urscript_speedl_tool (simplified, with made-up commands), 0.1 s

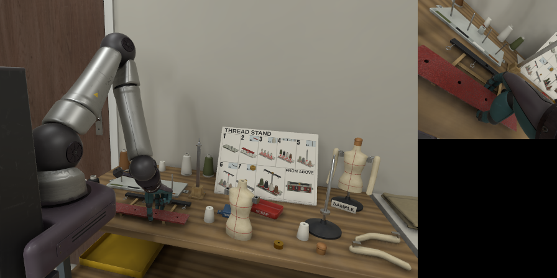R -165 485 850, 0 100 0, 24 0 97, 55, tips 15 10 124, 24 81 125, 6 80 126, -10 40 66, -22 39 59. Base. Camera 507, 1 24 97, 100 -5 0

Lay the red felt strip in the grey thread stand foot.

speedl(in_tool([-0.002, 0.001, -0.047, 0.00, 0.00, 0.00]), a=5)
rq_move(155)
set_thumb([0.005, 0.027, 0.000])
set_index([-0.005, -0.015, 0.005])
set_middle([0.000, -0.019, 0.000])
set_ring([0.000, -0.004, -0.009])
set_little([0.000, 0.000, 0.000])
set_base([0.000, 0.000, 0.00])
